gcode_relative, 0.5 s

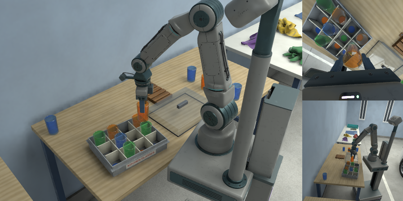R 407 4 201, 1 -1 -100, 42 -91 1, 55. Base. Camera -216 977 1076, 41 -69 -59, -86 -51 -1

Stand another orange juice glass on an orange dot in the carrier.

G91 G1 X-40.8 Y77.1 Z-15.6 A0.2 B-0.4 C-2.7 S47.3
